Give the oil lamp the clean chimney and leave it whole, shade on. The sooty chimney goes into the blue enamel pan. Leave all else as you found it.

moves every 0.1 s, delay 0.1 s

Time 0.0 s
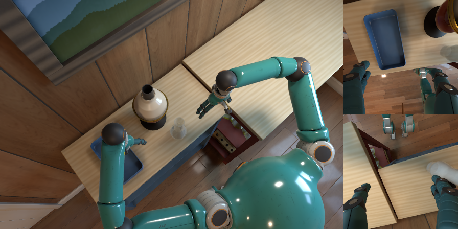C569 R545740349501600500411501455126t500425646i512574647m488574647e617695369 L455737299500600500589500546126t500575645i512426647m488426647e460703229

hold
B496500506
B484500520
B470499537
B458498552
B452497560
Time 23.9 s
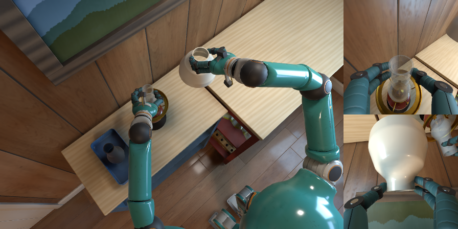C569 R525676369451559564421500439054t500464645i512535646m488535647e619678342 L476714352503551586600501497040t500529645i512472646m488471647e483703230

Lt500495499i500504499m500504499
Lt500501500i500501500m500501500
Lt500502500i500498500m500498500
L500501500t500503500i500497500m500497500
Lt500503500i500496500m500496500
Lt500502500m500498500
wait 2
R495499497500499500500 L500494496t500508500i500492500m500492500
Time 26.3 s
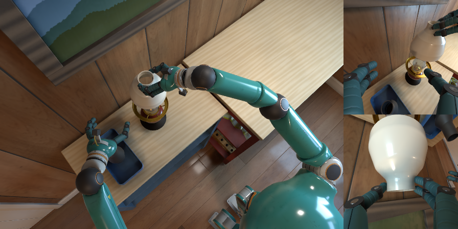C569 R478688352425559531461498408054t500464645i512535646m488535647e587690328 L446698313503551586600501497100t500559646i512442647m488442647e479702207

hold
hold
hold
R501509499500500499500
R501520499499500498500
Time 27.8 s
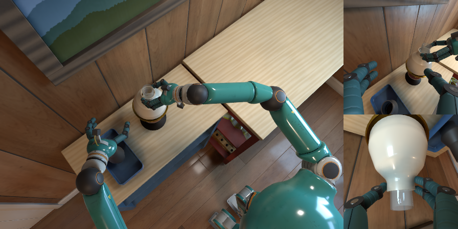C569 R477717353427561530461498408054t500464645i512535646m488535647e593701341 L446698314503551586600501497100t500559646i512442647m488442647e479702207

hold
R500501500
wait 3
R500501500t500508499i500494499m500493499
Rt500503500i500498500m500497500
Rt500499500i500501500m500501500
Rt500498500i500502500m500502500
Rt500497500i500504500m500503500
Rt500497500m500503500
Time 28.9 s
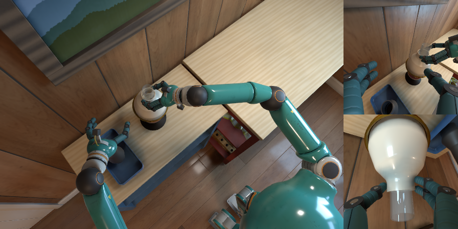C569 R477720352426561530461498408058t500462645i512536646m488537647e593703342 L446698313503551586600501497100t500559646i512442647m488442647e479702207

Ri500503500
Ri500501500
R501498500t500496500i500504500m500504500
R506491498t500489500i500511500m500511500
R512481495
R519471492
R523465490
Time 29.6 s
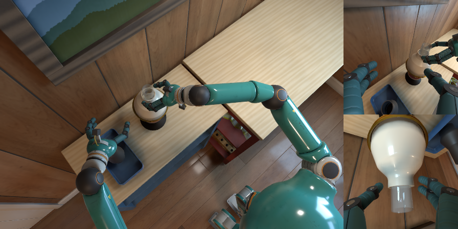C569 R480716352427561530461498408078t500452646i512547647m488547647e595701343 L446698314503551586600501497100t500559646i512442647m488442647e479702207

R528464488t500491500i500509500m500509500
R531465487e523479503
R533469487e524480503 Le501496499
R531473487
R525479490
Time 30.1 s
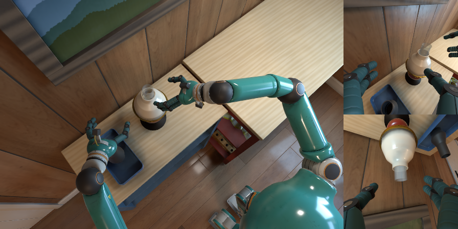C569 R493699346426561530461498408097t500442646i512556647m488556647e606691345 L446698314503551586600501497100t500559646i512442647m488442647e479702207

R517485493
R509493497
hold
R500500500
R499500500501500500500
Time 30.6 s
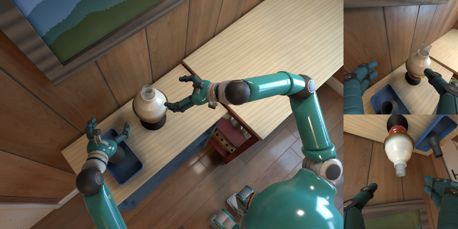C569 R503691342427561530461498408099t500441646i512558647m488558647e612687345 L446698313503551586600501497100t500559646i512442647m488442647e479701206

hold
R500500500
hold
hold
hold
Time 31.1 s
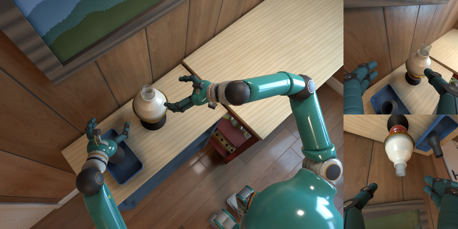C569 R503691342427561530461499408099t500441646i512558647m488558647e612687345 L446698313503551586600501497100t500559646i512442647m488442647e479701206

hold
hold
hold
hold
hold
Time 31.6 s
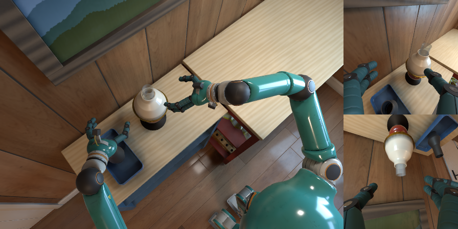C569 R503691342427561530461499408099t500441646i512558647m488558647e612687345 L446698313503551586600501497100t500559646i512442647m488442647e479701206

done
